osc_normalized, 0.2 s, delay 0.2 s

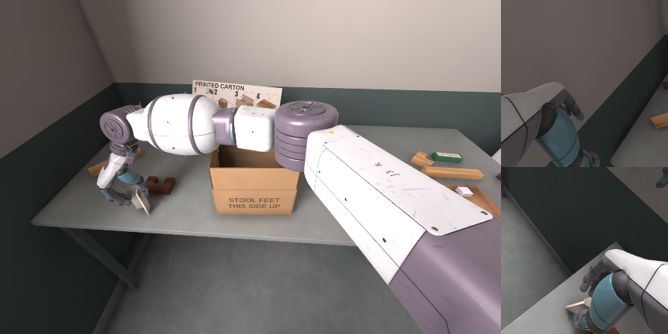R 674 310 899, 5 -22 -97, -18 96 -23, 36, tips 21 30 153, 30 86 154, 6 87 154. L 662 604 1098, 17 15 -97, -59 -78 -22, 46, tips 21 -13 153, 21 -103 155, 8 -54 92. Base. Head -7 43. Camera 213 -10 1415, 73 -9 -68, -12 -99 0

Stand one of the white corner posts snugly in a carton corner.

[0.000, 0.000, 0.000, 0.000, 0.000, 0.000, 0.39, 0.000, 0.000, 0.000, 0.000, 0.000, 0.000, 0.000, 0.000, 0.000, 0.000, 0.000, 0.000, 0.000, 0.000, 0.000, 0.23, 0.000, 0.000, 0.000, 0.000, 0.000, 0.000, 0.000, 0.000, 0.000, 0.000, 0.000, 0.000, 0.000, 0.000]
